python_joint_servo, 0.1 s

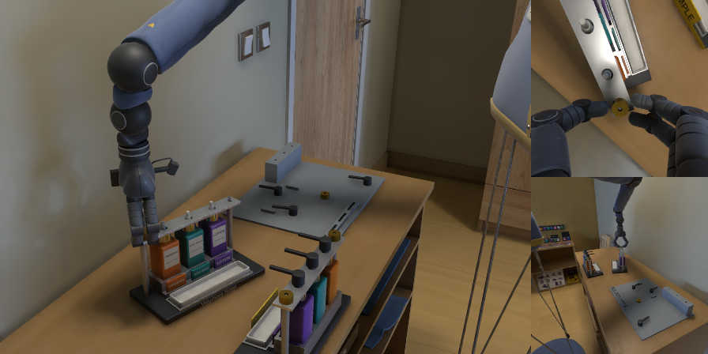R joints 91 14 -116 71 -66 9 43, 900 -52 166, 0 0 -100, -27 96 0, 31, tips 0 -28 159, 15 26 161, -15 25 160. Torso joints 877. Base. Camera 705 1090 841, -5 -90 -43, -100 5 1
arm.servo_j([1.587, 0.244, -2.025, 1.234, -1.149, 0.152, 0.743])
arm.gripper.move(0.031)
arm.move_thumb(0.000, -0.028, 0.159)
arm.move_index(0.015, 0.026, 0.161)
arm.move_middle(-0.015, 0.025, 0.160)
torso.move(0.877)
base.move(0.000, 0.000, 0.000)

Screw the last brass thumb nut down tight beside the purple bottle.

arm.servo_j([1.592, 0.246, -2.022, 1.238, -1.154, 0.154, 0.744])
arm.gripper.move(0.030)
arm.move_thumb(0.000, -0.027, 0.159)
arm.move_index(0.015, 0.026, 0.160)
